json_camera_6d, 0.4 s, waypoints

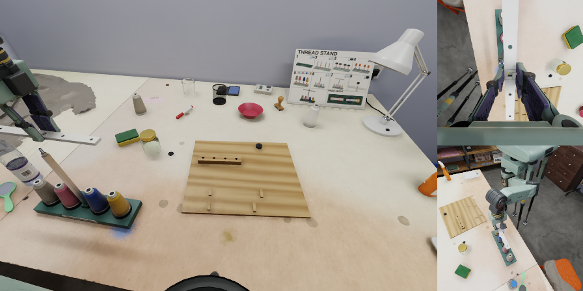R -415 -36 453, 0 74 68, 17 -67 73, 22. Base. Camera 1347, 0 -74 -67
{"arm": {"position": [-0.415, -0.036, 0.453], "rotation": [-0.985, -0.115, 0.127, 0.171, -0.667, 0.725], "gripper": 0.022}, "base": [0.000, 0.000, 0.000]}

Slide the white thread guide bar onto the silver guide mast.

{"arm": {"position": [-0.424, -0.024, 0.451], "rotation": [-0.989, -0.102, 0.107, 0.148, -0.670, 0.728], "gripper": 0.000}, "base": [0.000, 0.000, 0.000]}
